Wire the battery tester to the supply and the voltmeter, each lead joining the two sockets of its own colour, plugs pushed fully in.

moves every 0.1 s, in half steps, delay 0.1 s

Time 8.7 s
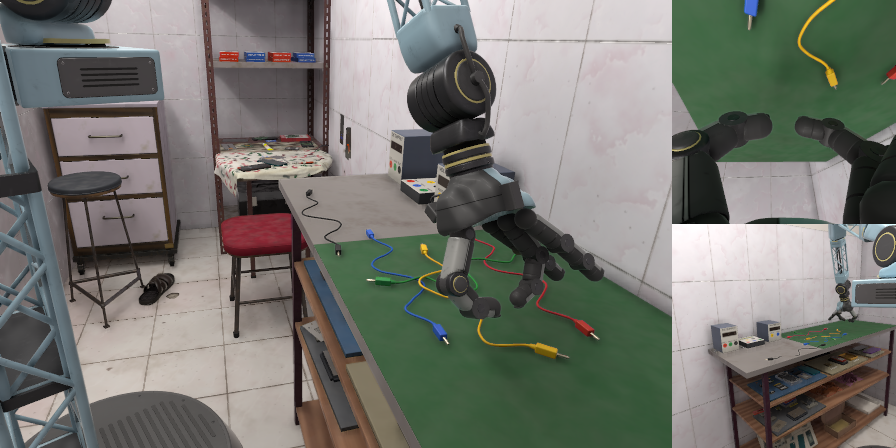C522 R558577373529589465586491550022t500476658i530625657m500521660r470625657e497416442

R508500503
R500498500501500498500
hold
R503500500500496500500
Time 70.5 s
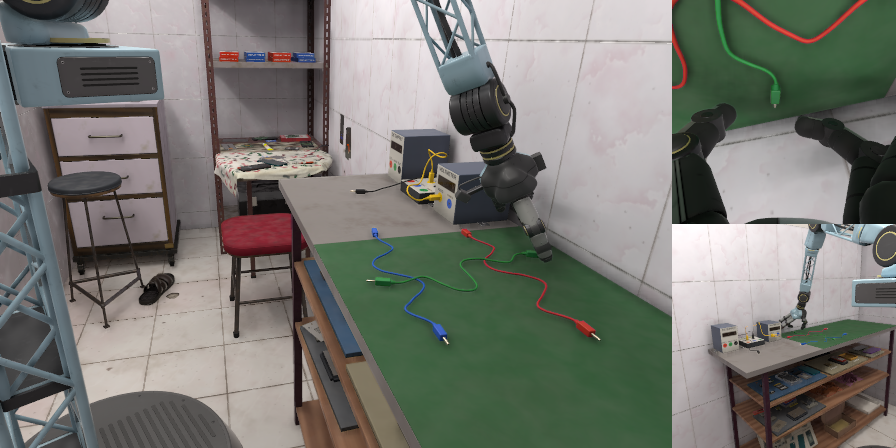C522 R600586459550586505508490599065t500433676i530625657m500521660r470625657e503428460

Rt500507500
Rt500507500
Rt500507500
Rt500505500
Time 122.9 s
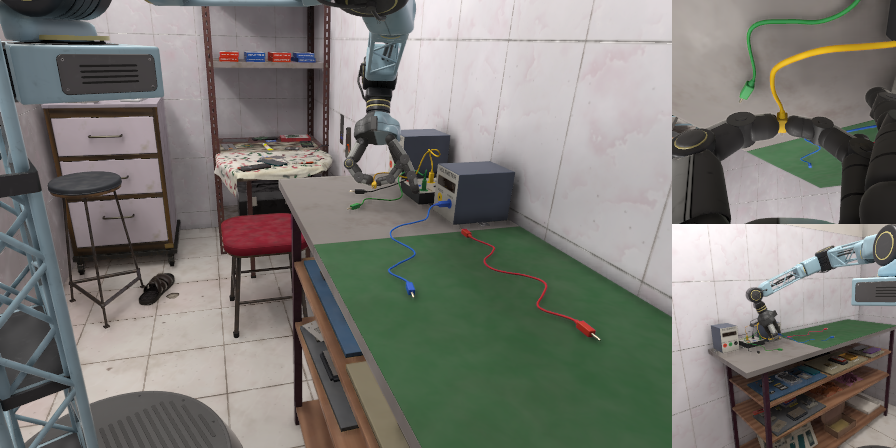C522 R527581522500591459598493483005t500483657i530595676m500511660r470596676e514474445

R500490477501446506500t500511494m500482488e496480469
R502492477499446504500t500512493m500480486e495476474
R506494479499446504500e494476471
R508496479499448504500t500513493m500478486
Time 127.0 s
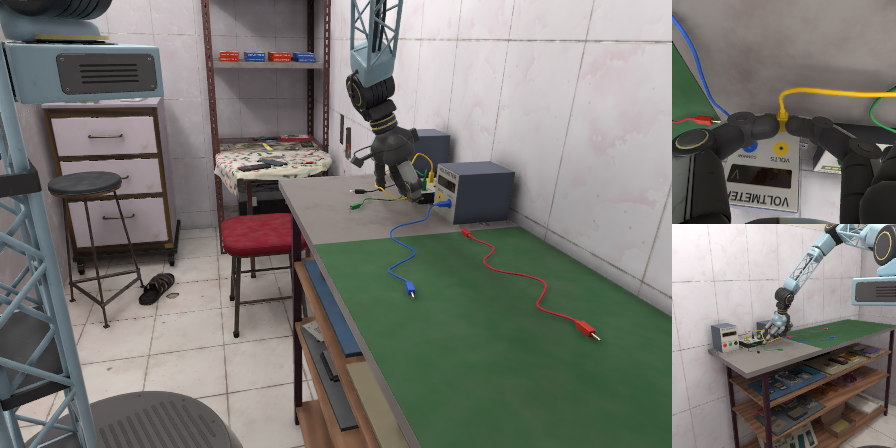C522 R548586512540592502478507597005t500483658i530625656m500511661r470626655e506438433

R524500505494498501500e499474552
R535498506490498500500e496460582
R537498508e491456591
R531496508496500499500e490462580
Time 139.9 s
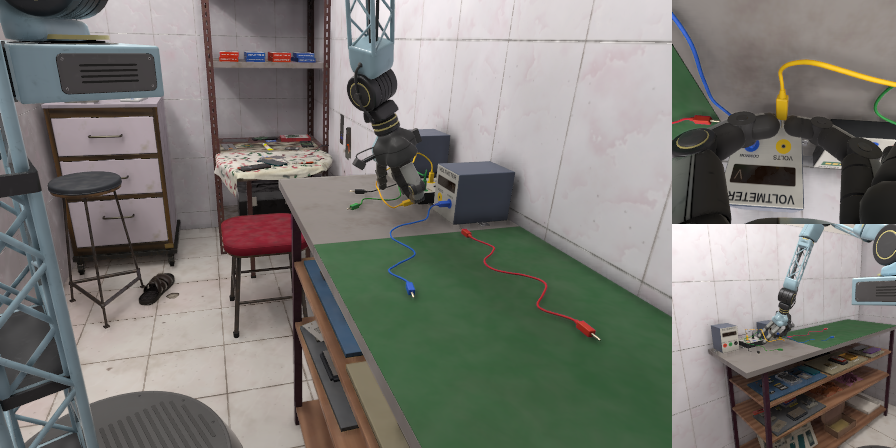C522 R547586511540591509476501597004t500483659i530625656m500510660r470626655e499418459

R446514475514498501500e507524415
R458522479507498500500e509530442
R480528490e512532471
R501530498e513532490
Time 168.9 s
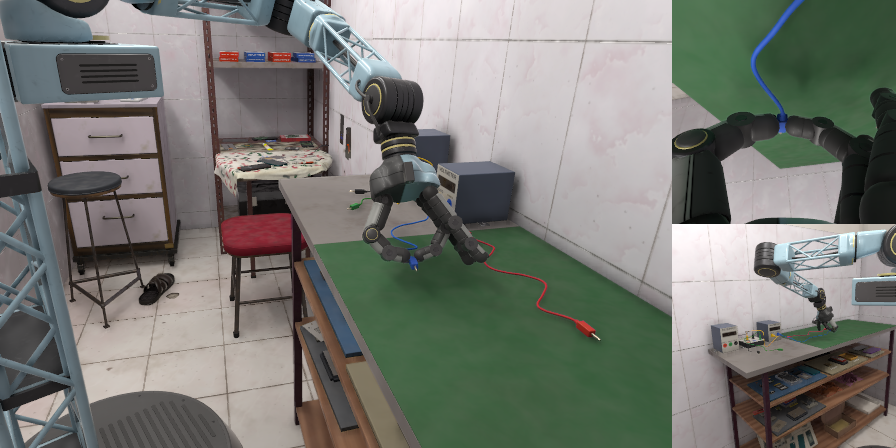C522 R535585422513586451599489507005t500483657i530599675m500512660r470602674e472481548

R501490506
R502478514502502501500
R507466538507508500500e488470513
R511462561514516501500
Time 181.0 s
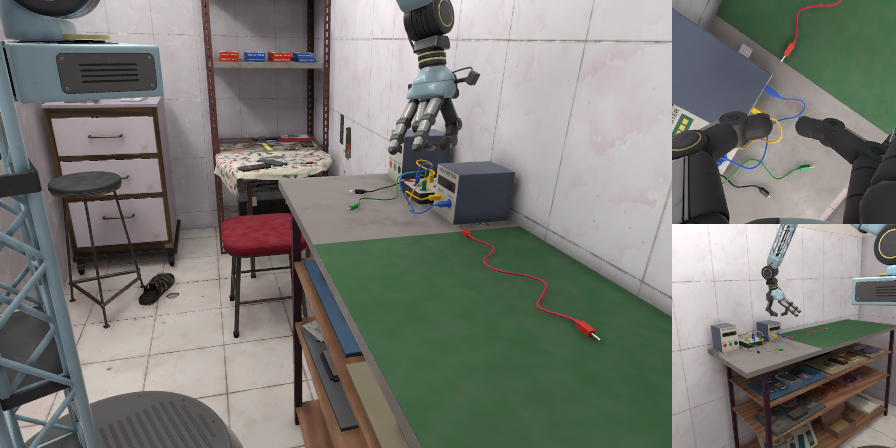C522 R560555503511597480429494430023t500476658i530624657m500522660r470625657e483400484

R516520452526524522500e545536401
R519526452526524522500e545546391
R517530458526522519500e544556385
R515534466525520516500e541564383
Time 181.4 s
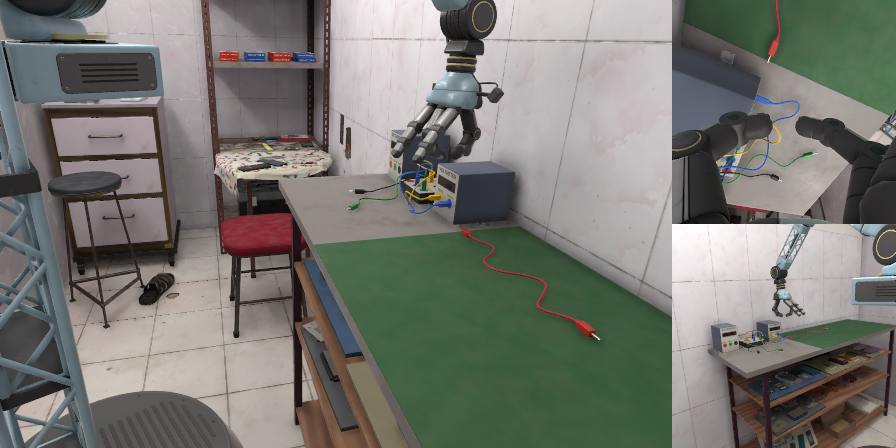C522 R564558493494600496419492442023t500476658i530624657m500522660r470625657e492407464

R516536472524520515500e535570384
R518546476528522516500e533586380
R520556480531524516500e530604374
R520560480534524515500e523616377
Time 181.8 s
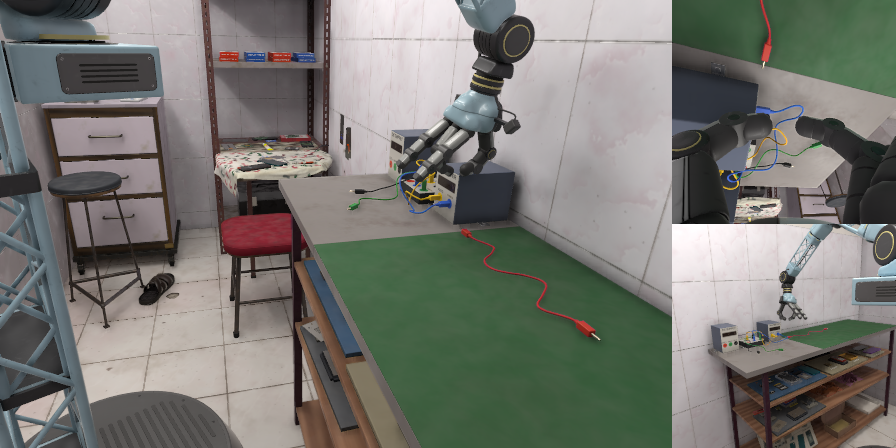C522 R567566487482597516412491454023t500476658i530624657m500522660r470625657e500422439

R520562483532524514500e514622388
R519564484529522512500e508622403
R517560488521516506500e503604427
R513550490510508503500e499580452
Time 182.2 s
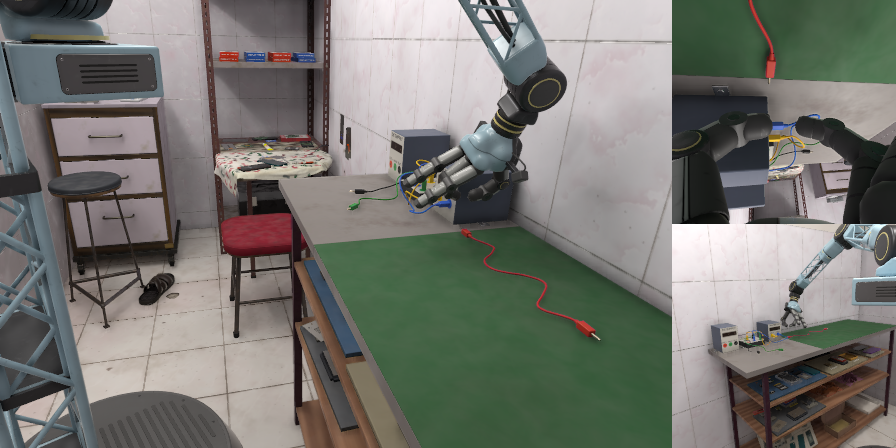C522 R572578483476589540406489468023t500476658i530624657m500522660r470625657e504447416

R506534495504504501500e501552476
R501520498e498528483
hold
hold
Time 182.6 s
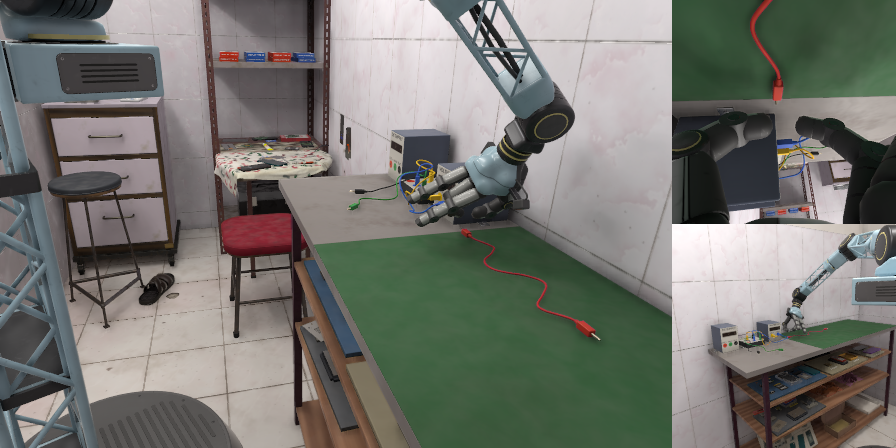C522 R574586482477586545405489471023t500476658i530624657m500522660r470625657e505460409

R500500503
hold
R500502500
R500510500500502500500
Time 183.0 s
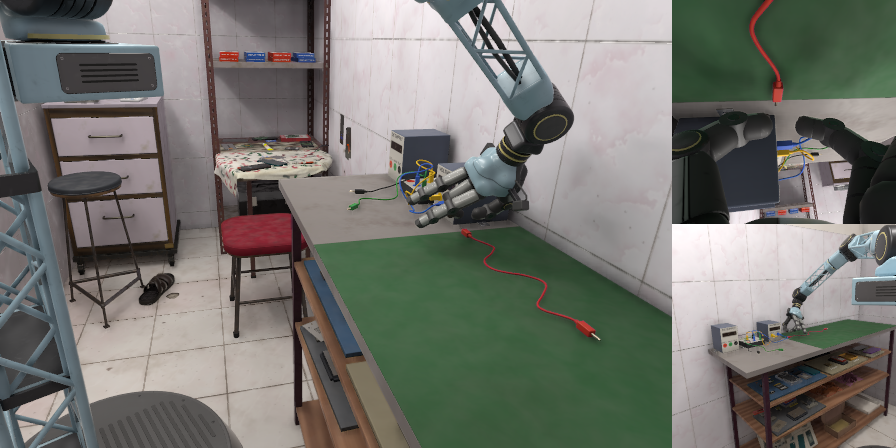C522 R574586482477586545405490471023t500476658i530624657m500522660r470625657e505460409

R500522500500506500500e498522489
R503534500500510500500e496538479
R502538497500512500500e492542474
R501536498e494542481
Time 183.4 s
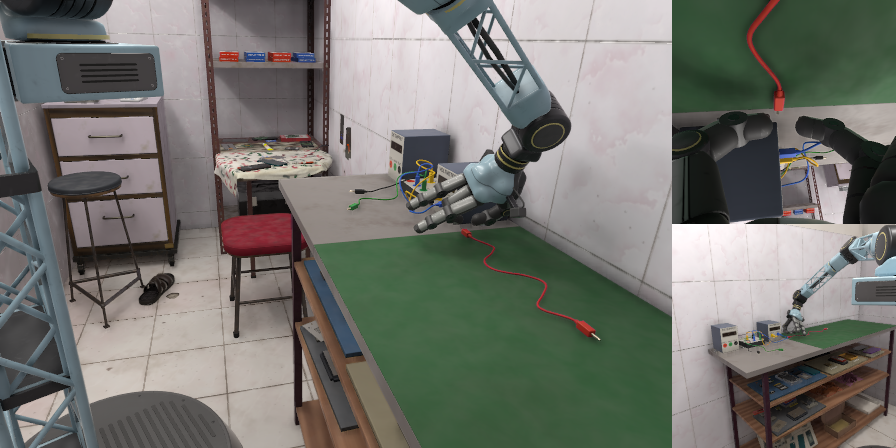C522 R574591482479586546404489475023t500476658i530624657m500522660r470625657e504465407

R500528500e496530489
R500518500e498522493
R498514499e496518492
R498514499e496514495
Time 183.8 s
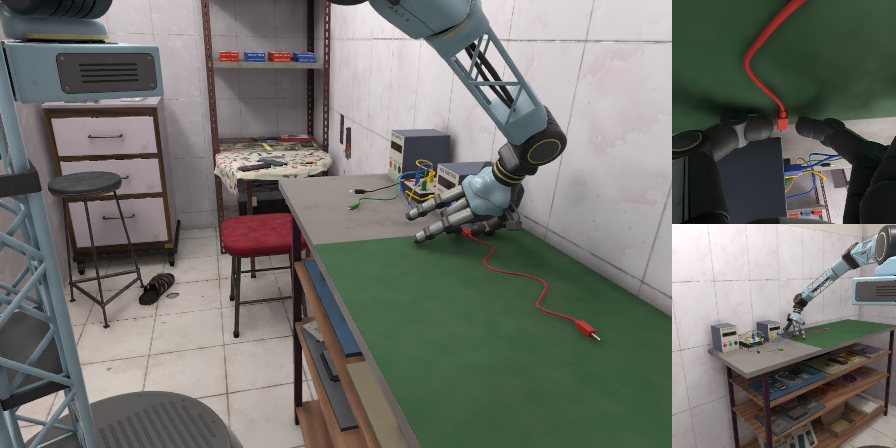C522 R575596482480586547403490478021t500477656i530624657m500522660r470625657e504472404

Rt500498503e500510500
R497512498499502502500
Rt500497504
Rt500496505
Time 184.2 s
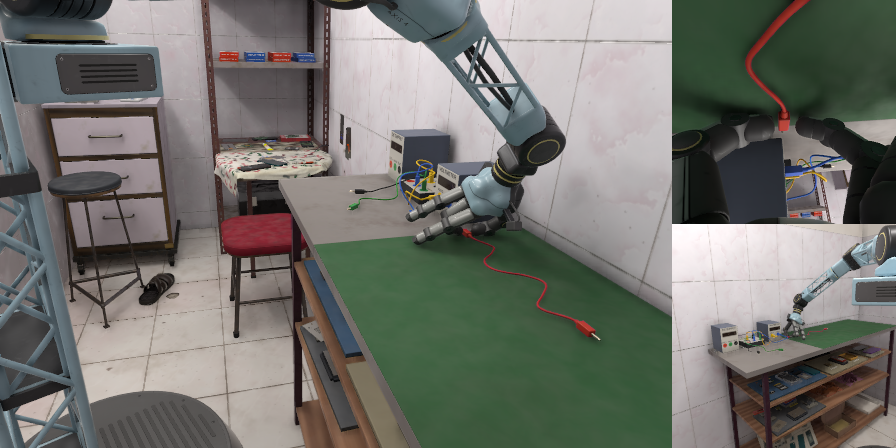C522 R575596482482586547403491479020t500478655i530624657m500522660r470625657e503472403

Rt500498504m500498500
R496508492t500502503m500495500e499514494
R493506490t500502502e494516485
R494508491t500503501m500495500e492520484
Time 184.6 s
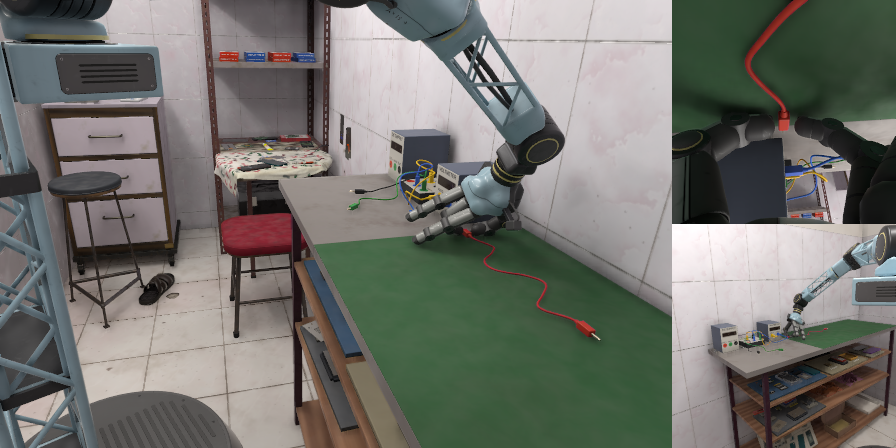C522 R575596482482586547403491479018t500479656i530624657m500520660r470625657e503472402

R495508496t500502501m500495500e497524490
Rt500502501m500495500
Rt500502502m500495500
Rt500498502m500499500
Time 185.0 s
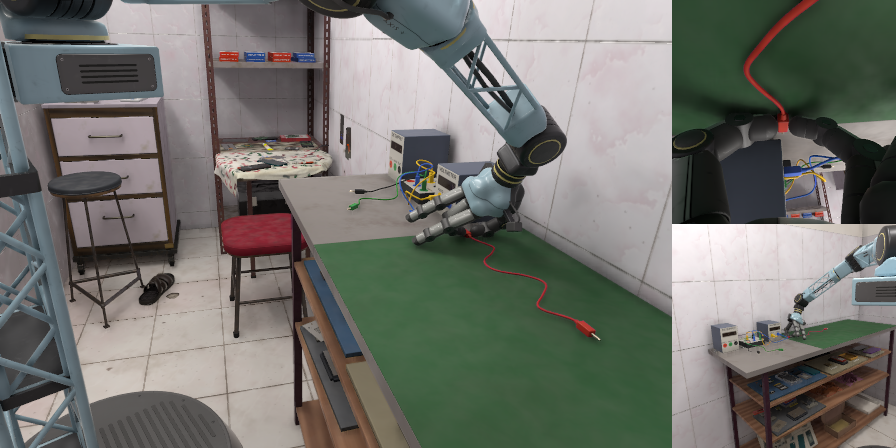C522 R575596481482586547403490479009t500482656i530624657m500514660r470625657e502475400

R496506499t500502499i500497503m500492495r500497503e498516493
R496500499t500507496i500493506m500485490r500493506e496516489
R496490499t500511494i500493506m500481487r500493506e496508489
R499478502t500509496i500492506m500485491r500492506
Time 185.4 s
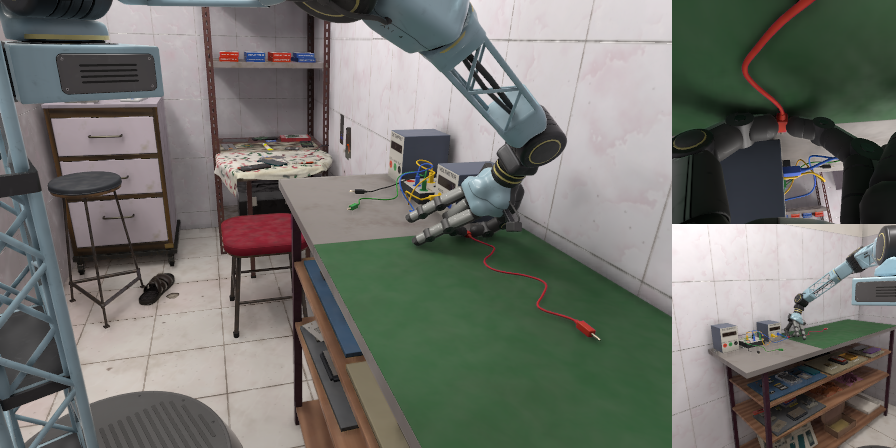C522 R575596480481586547403490479006t500482656i530622660m500512659r470622659e501477398

R499472502t500507497i500492506m500488494r500492506
R498468499t500505499i500492506m500492497r500492506
R501466498i500492505r500492505
R500468500t500505498i500492505r500492505
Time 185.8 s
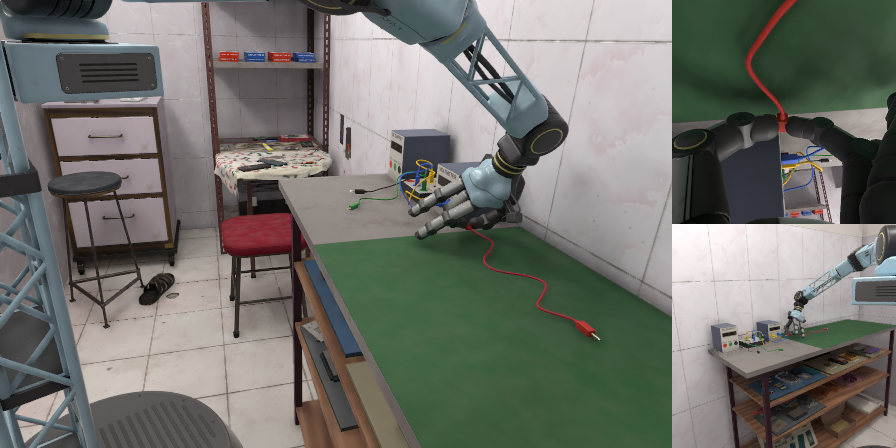C522 R574590481481586547403490479005t500483656i530612667m500512659r470612667e500474397

R499476502i500492505r500492505
R500486500t500506497i500492504m500490495r500492505
R500494500
hold
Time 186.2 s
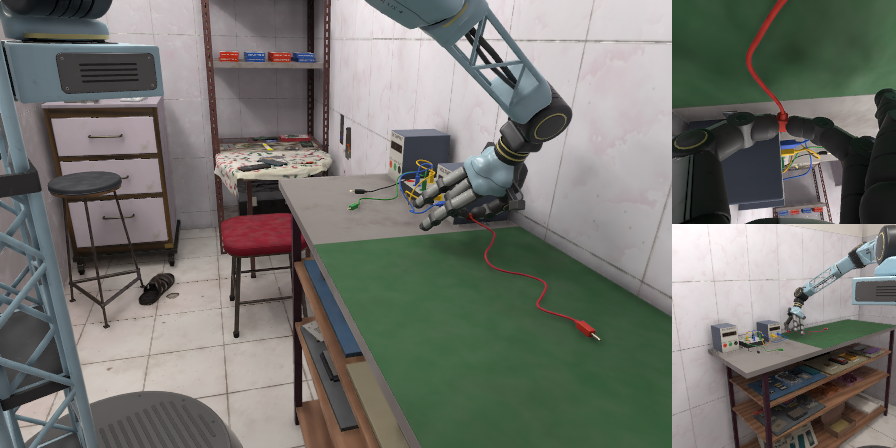C522 R574585480481586547403490479005t500483657i530602673m500512660r470603673e500470396

Ri500496502r500499500
R497500500
R487496500
R470492500i500498501m500491496r500498501
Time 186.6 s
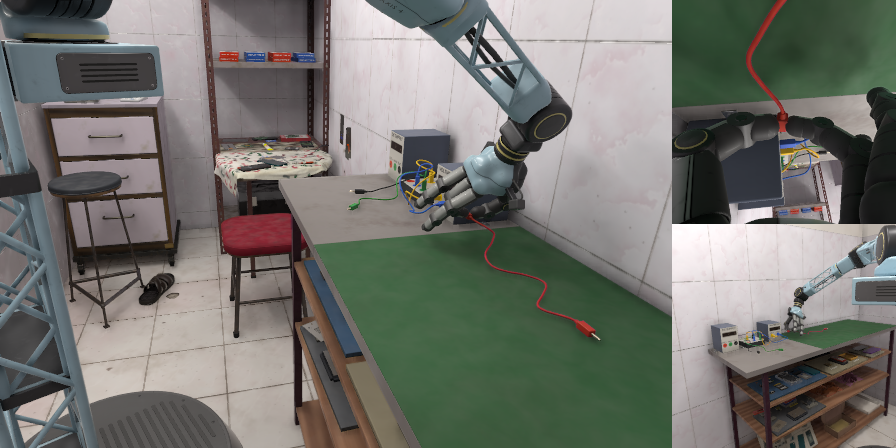C522 R574585480481586547403490479005t500483657i530596676m500512660r470599675e500470396

R444486501500502500500
R422482501499506502500
R400476503500512503500t500507497m500489495r500498500
R386476502500518503500t500508496m500487493
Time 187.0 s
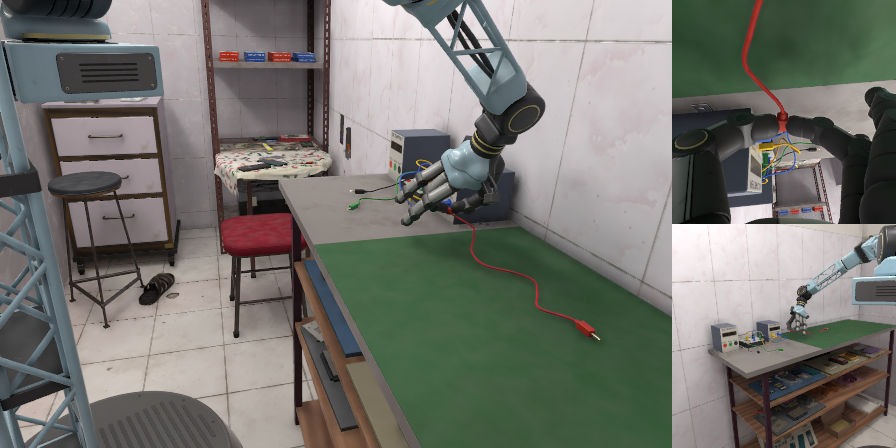C522 R561582481482586547402489483005t500483657i530595677m500512660r470597676e495463389

R379474501500522503500t500509495m500485492r500498500
R376472505499524504500t500511494m500483490
R377472510499526504500t500512493m500482489e455406483
R381472515501528506500t500513492m500480487e462404501
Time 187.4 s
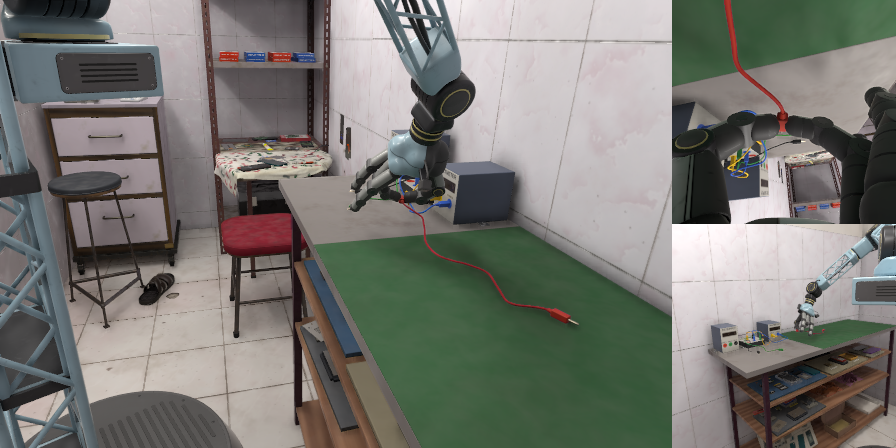C522 R535576481490586549401488500005t500483657i530595677m500511660r470594676e485445380

R382472527501526506500
R387470540502526504500
R393470555500526503500
R405472563499526504500
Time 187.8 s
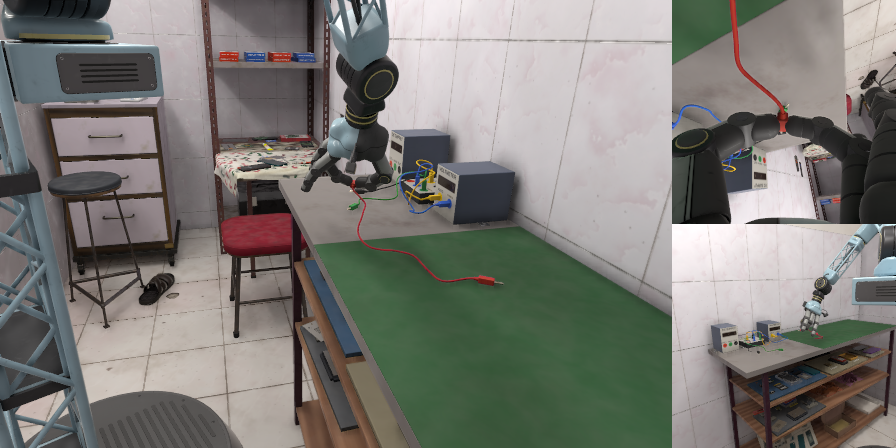C522 R510570488498586551403486521004t500484657i530595677m500511660r470594676e479424385

R425476566499522504500
R443480559500518503500
R452482557502516501500e511446608
R458482559500516503500e509452614
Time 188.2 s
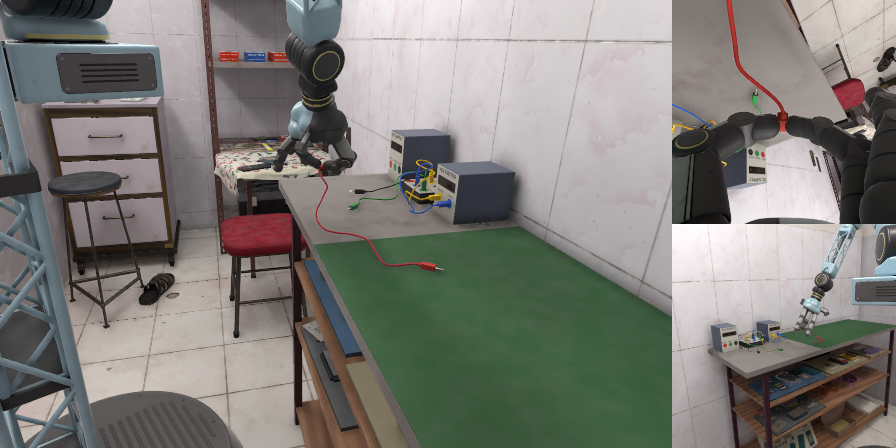C522 R494565501505586551408484536004t500484657i530595677m500511660r470594676e481405409

R462482564500514503500e506458615
R465484564500514503500e501464611
R467486563502516501500e498470606
R471486566500516500500e495476599
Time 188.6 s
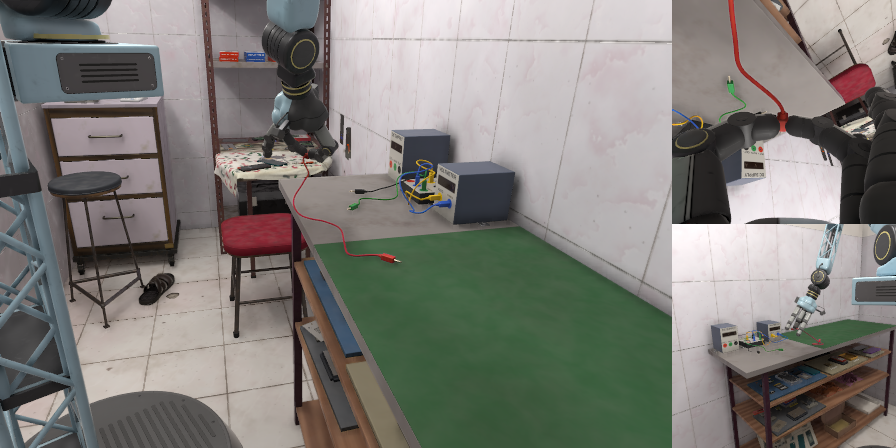C522 R486561515509586551414482547004t500484657i530595677m500511660r470594676e482395434

R473486565500514500500e492478594
R476488562502514501500e485480594
R482490554502514501500e479480592
R488490546500510500500e475480586
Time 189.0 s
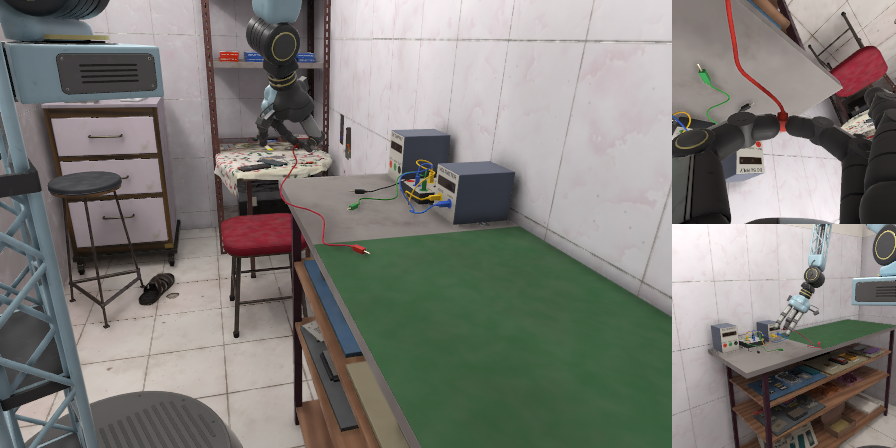C522 R480559529515585550420481556004t500484657i530595677m500511660r470594676e479391455

R492492541500508500500e472480587
R490494540500510500500e467482588
R492494541500510500500e459482587
R492494541500510500500e455482586
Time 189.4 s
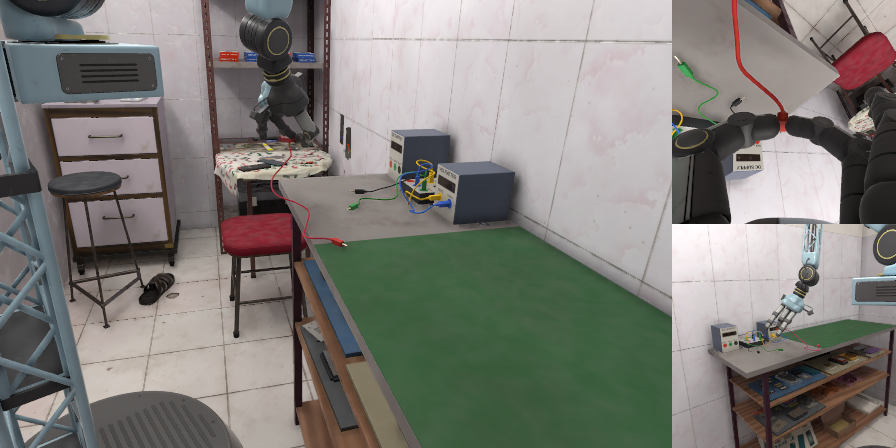C522 R477557538518585549424480562004t500484657i530595677m500511660r470594676e473386473

R494496541500510500500e455486586
R496496542500510500500e453488582
R496498542500508500500e450492580
R496498542500508500500m500480488e447494577
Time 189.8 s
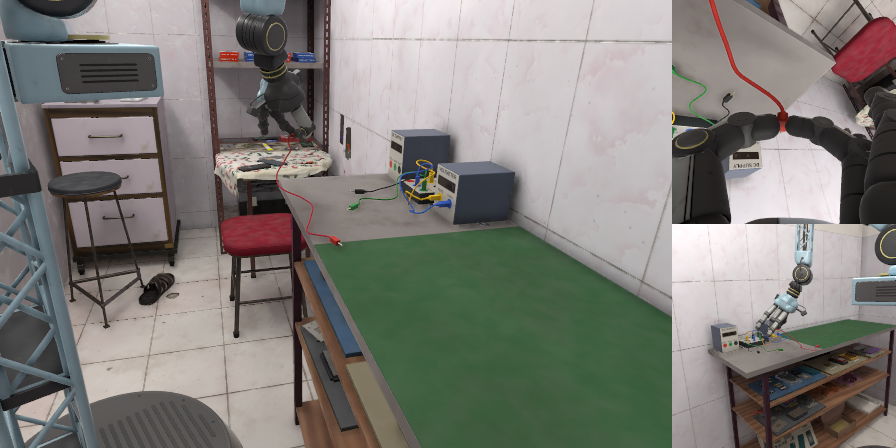C522 R476556547521585548429479567004t500484657i530595677m500511660r470594676e463384491

R496498542500510500500e445494576
R499498544500512500500e445498573
R507502548500512500500e445504573
R513506550500512500500e447510573
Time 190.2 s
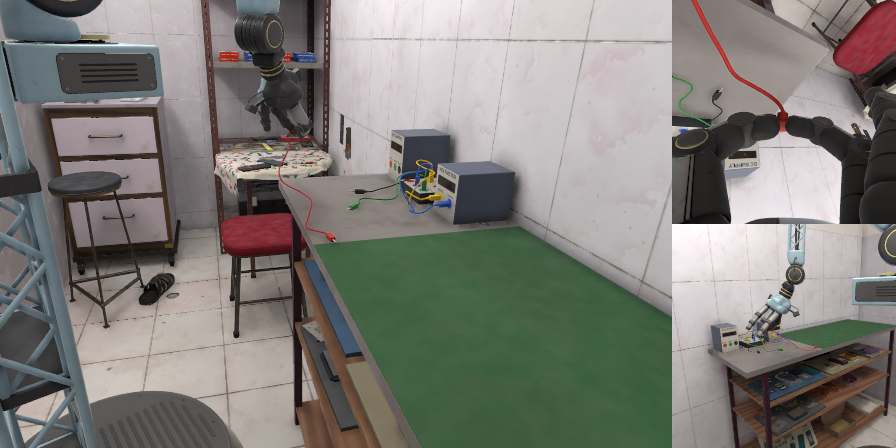C522 R475556556524585547434478572004t500484657i530595677m500511660r470594676e452383507

R514508551500512500500e449514571
R514510551500512500500e448516569
R533522562501516498500e455534579
R560536573503524500500e464554591
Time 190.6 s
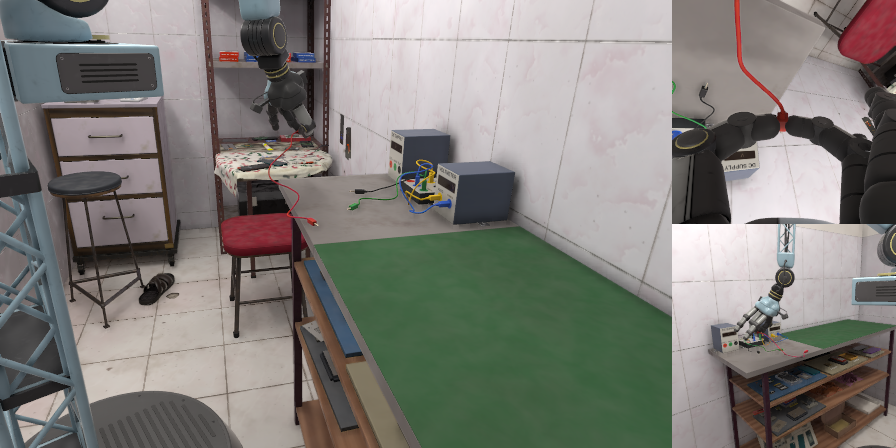C522 R479559568527585545441478578004t500484657i530595677m500511660r470594676e441385521

R582552567502528501500e485568586
R594558551502528501500e505576574
R602560534503528500500e519580562
R604562528503526500500e529582552
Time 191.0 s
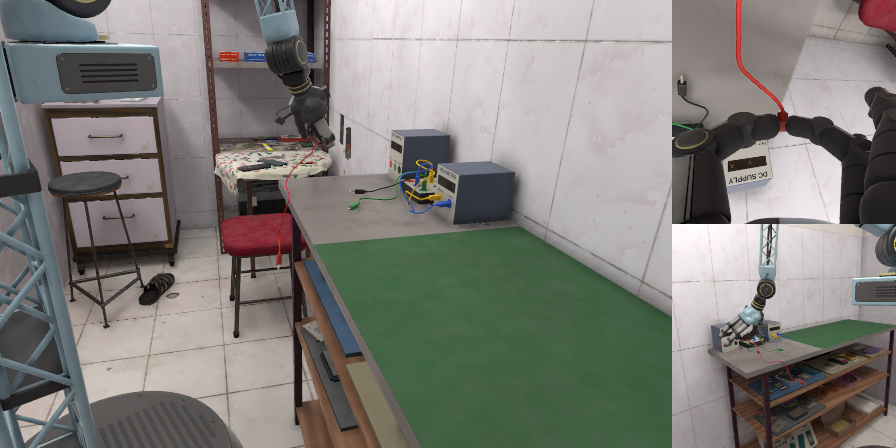C522 R497570581534585540458475588004t500484657i530595677m500511660r470594676e438399538

R598560526503520500500
R590556523501514498500
R578548516501510498500
R562538514
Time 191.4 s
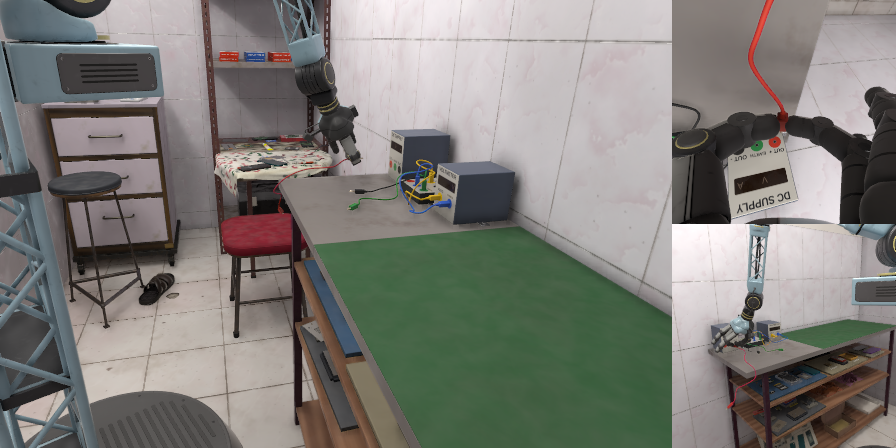C522 R517583588539585536471475592004t500484657i530595677m500511660r470594676e447415546

R546524509501502498500
R532510504
R516502502m500482490
Rt500510494i500498500m500487494r500498501
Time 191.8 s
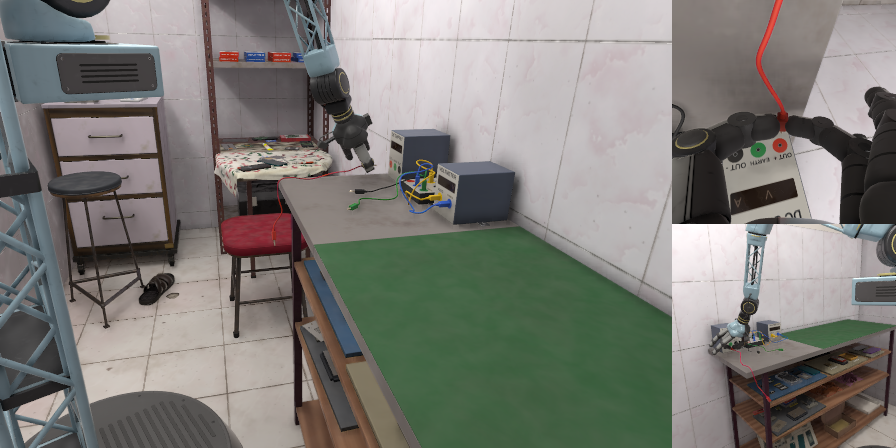C522 R526587590541584536472474593004t500484657i530595677m500511660r470594676e454423546

R501500498t500506496m500492497
Rr500499501
Ri500501500m500491495
Rt500507496m500490495r500501500
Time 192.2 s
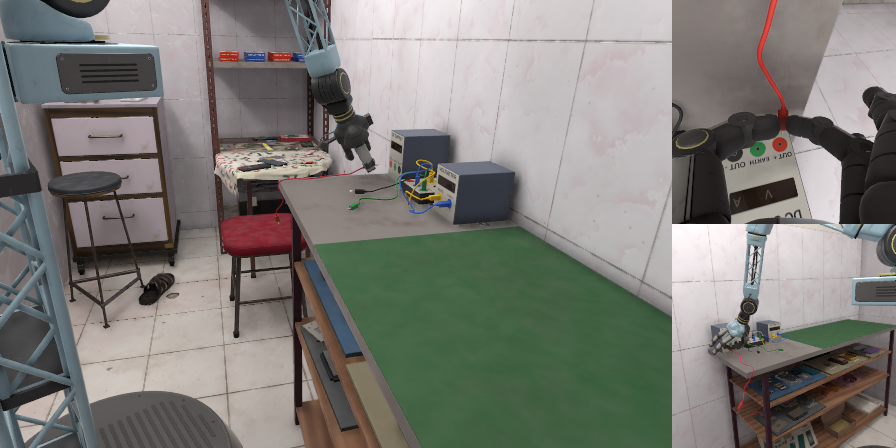C522 R526587590541584536472474593004t500484656i530593677m500512661r470593677e454423546

hold
hold
hold
Rt500504499m500488493
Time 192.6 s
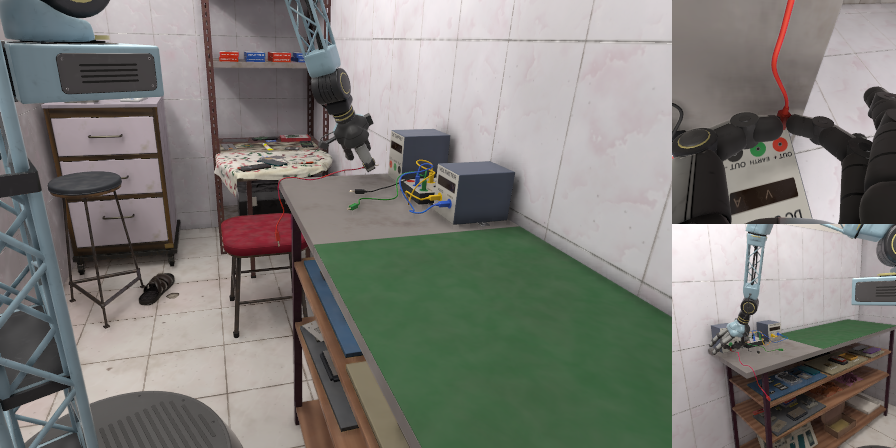C522 R526587590541584536472474593002t500487654i530594677m500513663r470594677e454423546

hold
hold
Rt500502500m500487491
hold
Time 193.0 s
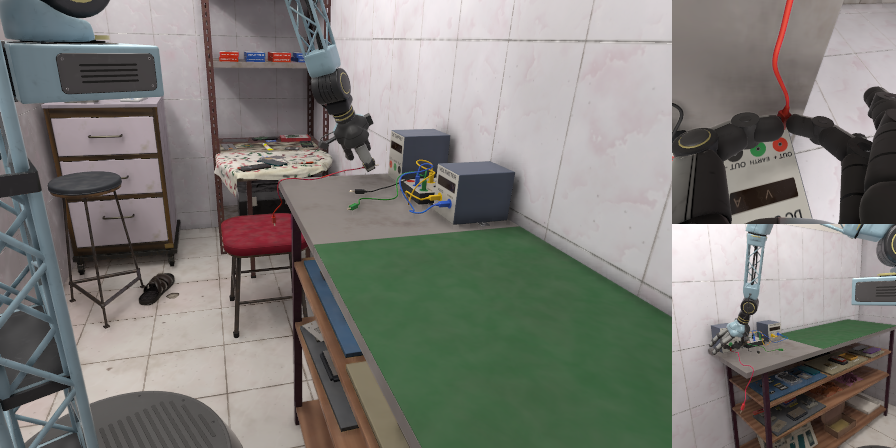C522 R526587590541584536472474593002t500488654i530594677m500512663r470594677e454423546

hold
hold
hold
hold
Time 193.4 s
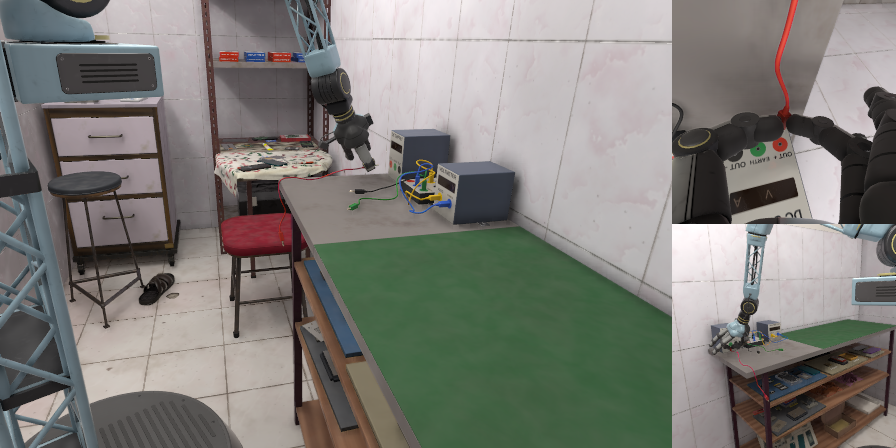C522 R526587590541584536472474593002t500487654i530594677m500512663r470594677e454423546

hold
Rt500502501m500486490
hold
hold
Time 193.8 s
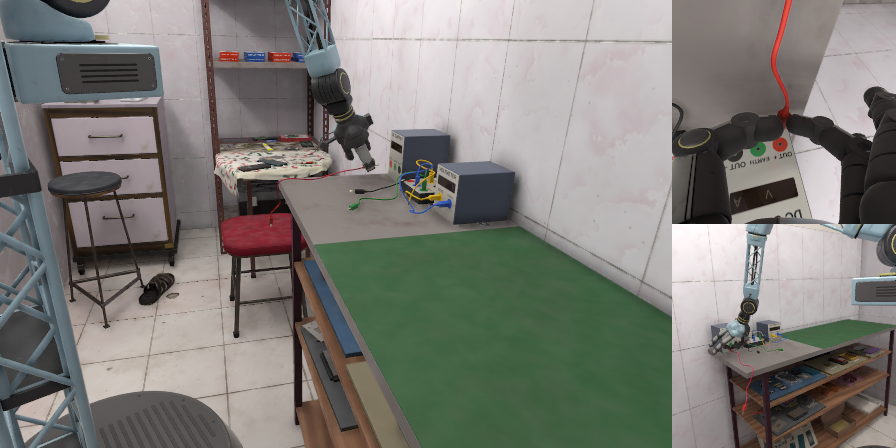C522 R526587590541584536472474593002t500487655i530594677m500512663r470594677e454423546

hold
hold
hold
hold
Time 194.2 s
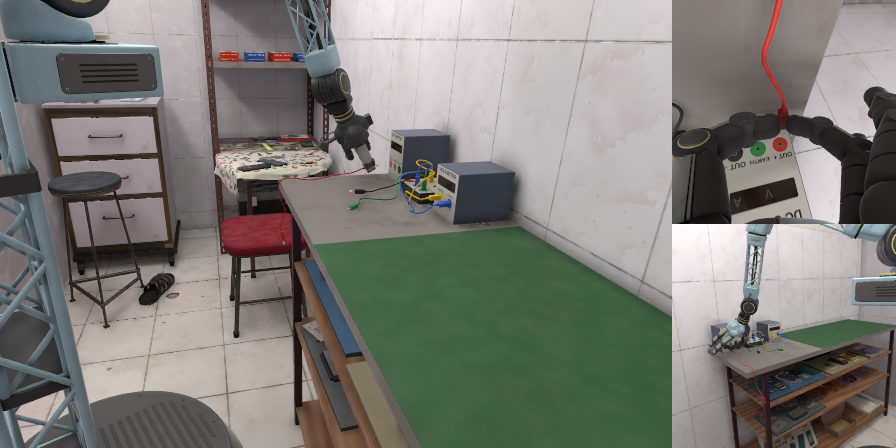C522 R526587590541584536472474593004t500484658i530594677m500511661r470594677e454423546

hold
Rt500507495m500489493
hold
hold
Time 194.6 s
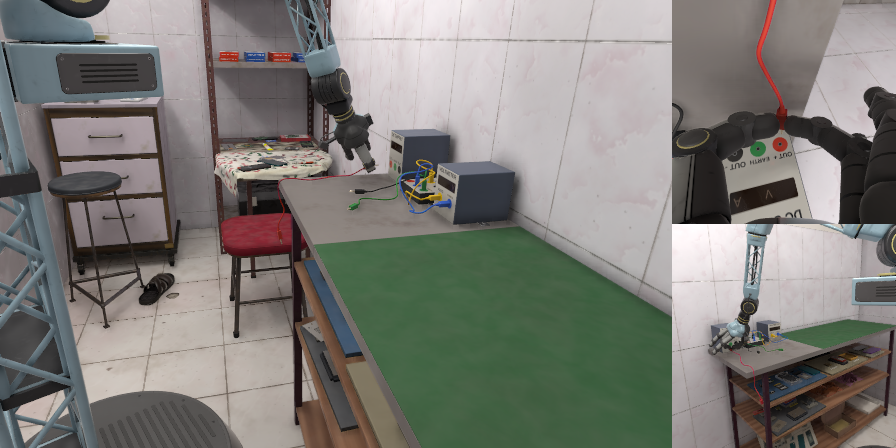C522 R526587590541584536472474593004t500483659i530594677m500510660r470594677e454423546

hold
Rm500490494
hold
hold
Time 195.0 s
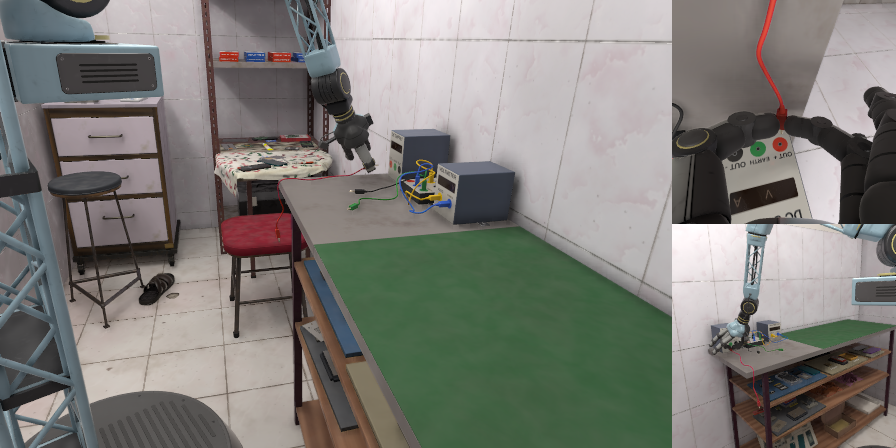C522 R526587590541584536472474593004t500483659i530594677m500510660r470594677e454423546

hold
hold
hold
hold
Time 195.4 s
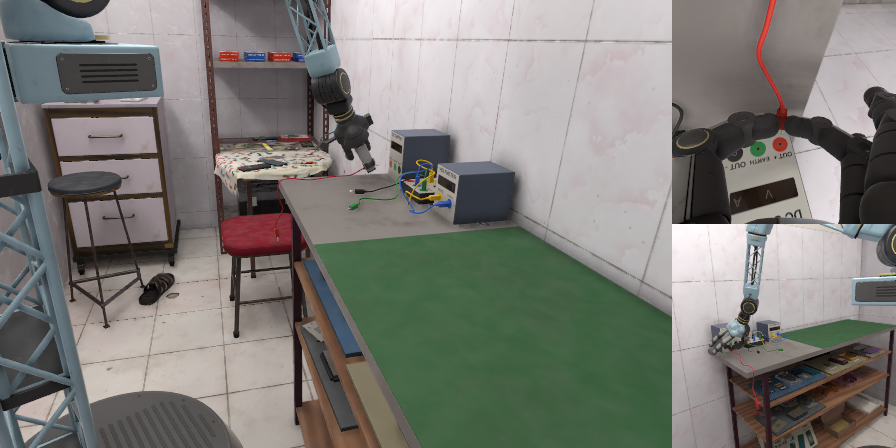C522 R526587590541584536472474593004t500483659i530594677m500510660r470594677e454423546

Rm500491495
hold
hold
hold
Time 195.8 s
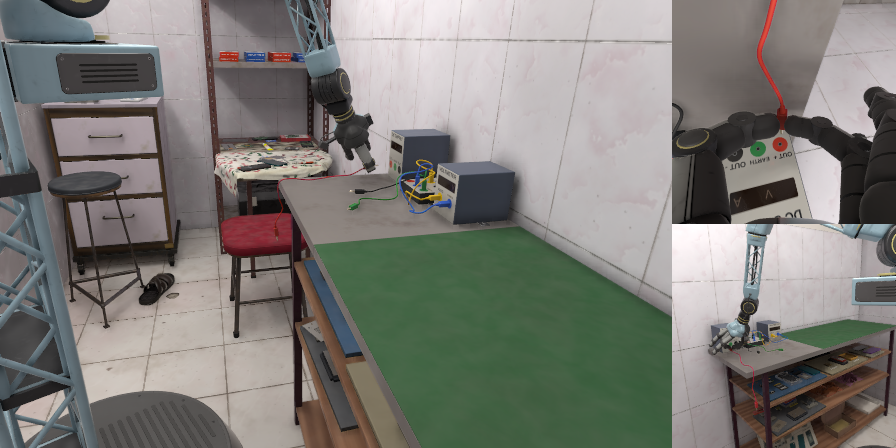C522 R526587590541584536472474593004t500483658i530594677m500511661r470594677e454423546

hold
hold
hold
hold
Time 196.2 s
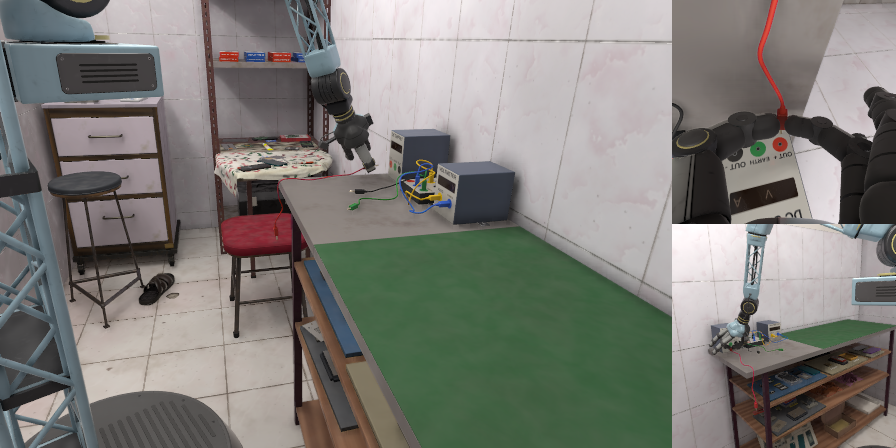C522 R526587590541584536472474593004t500484658i530594677m500511661r470594677e454423546

hold
hold
R506500502500500503500
R512498504498498506500
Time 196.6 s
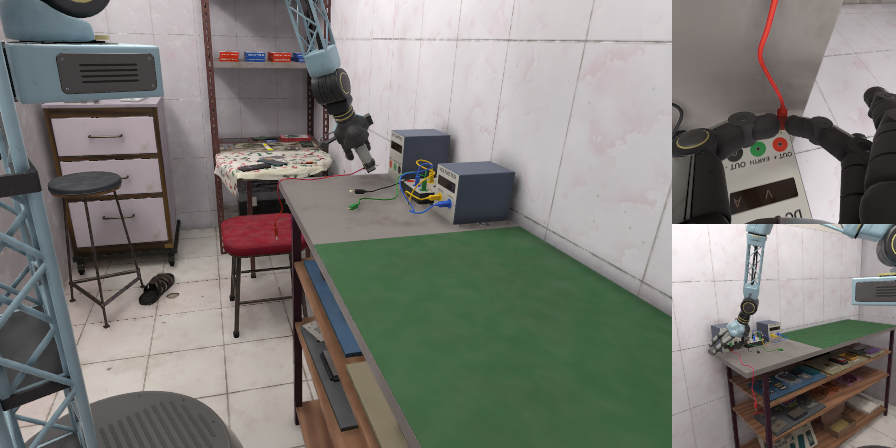C522 R526587590540584536472474593004t500484658i530594677m500511661r470594677e454423546

R518496503497498510500t500508494i500501500m500489494
R518496503496498515500t500508495m500491495e562492441
R518496503495496516500t500509494m500488493e570496430
R519496504495496516500t500510494m500485491
